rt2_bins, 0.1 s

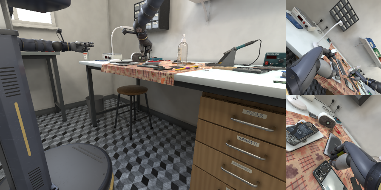R 580 -160 818, 17 3 -98, 95 27 18, 4, tips 15 36 124, 25 56 126, 6 54 125, -10 43 56, -22 42 51. L 471 229 904, 29 -96 0, -96 -29 0, 35, tips 15 -22 124, 24 -72 125, 6 -72 125, -10 -40 66, -22 -39 59. Base. Camera -283 -670 856, 82 49 -29, 52 -86 0

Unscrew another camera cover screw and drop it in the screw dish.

0 128 128 128 128 128 128 255 128 127 129 128 129 128 128 129 129 128 128 128 128 128 128 128 128 128 128 128 128 163 128 128 128 128 128 128 128 128 128 128 128 128 128 128 128 128 128 128
